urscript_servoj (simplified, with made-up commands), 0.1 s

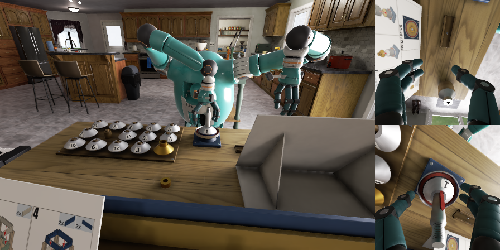R joints 142 25 -101 101 -63 64 141, 357 101 91, 0 -1 -100, -71 71 -1, 90, tips 0 -54 146, 12 53 147, -12 53 147. L joints 134 105 -97 110 -70 96 -131, 415 398 203, 0 -1 -100, -95 -30 0, 57, tips 0 37 146, 12 -37 147, -12 -37 147. Torso joints 413. Base. Camera 1119 260 423, -86 -28 -42, -31 95 0
right: servoj([2.4845, 0.4288, -1.7542, 1.7706, -1.0950, 1.1121, 2.4526])
right: rq_move(73)
right: set_thumb([0.000, -0.054, 0.146])
right: set_index([0.012, 0.053, 0.147])
right: set_middle([-0.012, 0.053, 0.147])
left: servoj([2.3450, 1.8373, -1.6908, 1.9247, -1.2138, 1.6743, -2.2797])
left: rq_move(140)
left: set_thumb([0.000, 0.037, 0.146])
left: set_index([0.012, -0.037, 0.147])
left: set_middle([-0.012, -0.037, 0.147])
set_torso([0.413])
set_base([0.000, 0.000, 0.0000])

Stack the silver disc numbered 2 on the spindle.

right: servoj([2.5358, 0.5320, -1.7331, 1.9227, -1.0762, 1.1114, 2.5035])
right: rq_move(69)
right: set_thumb([0.000, -0.055, 0.146])
right: set_index([0.012, 0.054, 0.147])
right: set_middle([-0.012, 0.054, 0.147])
left: servoj([2.3446, 1.8365, -1.6911, 1.9241, -1.2141, 1.6739, -2.2796])
left: rq_move(141)
left: set_index([0.012, -0.036, 0.147])
